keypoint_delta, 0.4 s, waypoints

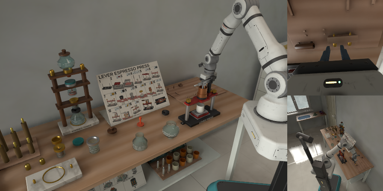R 416 656 1300, -3 100 6, 85 0 53, 33. Base. Camera 717, -1 47 88, 100 2 0

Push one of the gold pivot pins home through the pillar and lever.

R499537501499499499499499499
